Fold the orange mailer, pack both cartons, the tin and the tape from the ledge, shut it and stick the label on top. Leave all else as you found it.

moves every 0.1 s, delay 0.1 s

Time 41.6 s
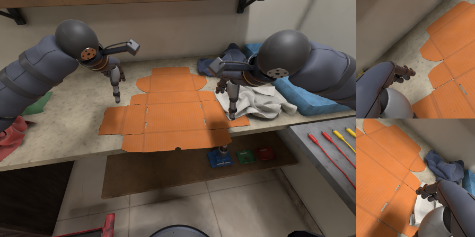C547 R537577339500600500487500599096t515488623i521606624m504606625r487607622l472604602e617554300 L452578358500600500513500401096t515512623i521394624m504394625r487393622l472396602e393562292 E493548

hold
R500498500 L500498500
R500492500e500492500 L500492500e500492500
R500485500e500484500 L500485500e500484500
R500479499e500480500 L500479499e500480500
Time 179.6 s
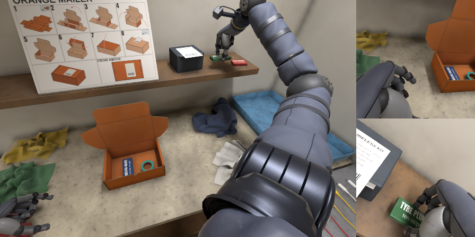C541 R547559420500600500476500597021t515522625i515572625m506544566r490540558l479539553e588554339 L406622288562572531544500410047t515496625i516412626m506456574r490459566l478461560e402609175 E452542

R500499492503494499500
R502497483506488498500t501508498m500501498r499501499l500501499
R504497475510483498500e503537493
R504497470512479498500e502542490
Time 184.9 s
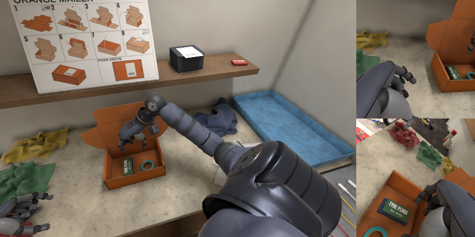C541 R463621347496600499402496479041t515508624i515586625m506544574r490540566l478539560e551612330 L406622288562572531544500410047t515496625i516412626m506456574r490459566l478461560e403609175 E452542

R566474518498510504500e552492488
R562471521499513503500e545491487
R557466525500517503500e534490488
R554462528500520503500e525491492
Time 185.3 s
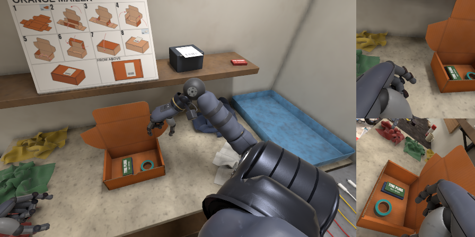C541 R487609355490599499401490495042t515508624i515586625m506544574r490540566l478539560e567610326 L406622288562572531544500410047t515496625i516412626m506456574r490459566l478461560e402609176 E452542

R551459531501522503500e518490497
R548458533502523503500e513489503
R547457534502524503500
R547457534502525503500
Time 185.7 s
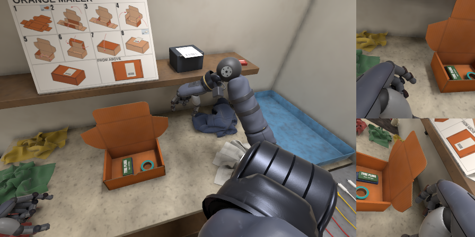C541 R512588371484599506407483532042t515508624i515586625m506544574r490540566l478539560e577604325 L406622288562572531544500410047t515496625i516412626m506456574r490459566l478461560e402609175 E452542

R547456534502525504500
R547456534502525504500e519472508
R547456534502525503500e520468508
R546457534502525503500
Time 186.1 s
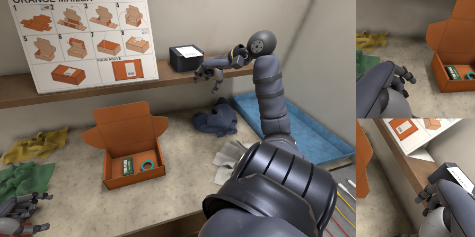C541 R529571384482597514423477560042t515508624i515586625m506544574r490540566l478539560e581597328 L406622288562572531544500410047t515496625i516412626m506456574r490459566l478461560e402609175 E452542

R546461538501525502500
R547468543498526501500
R545477547495526499500
R543487548493524497500
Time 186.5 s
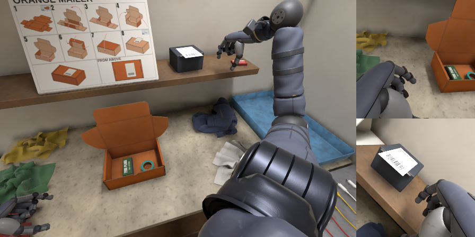C541 R550555401486597519452477585042t515508624i515586625m506544574r490540566l478539560e586582333 L406622288562572531544500410047t515496625i516412626m506456574r490459566l478461560e403609175 E452542

R538495546491522496500
R532500543491519495500
R526502538492516495500
R523503532493514496500
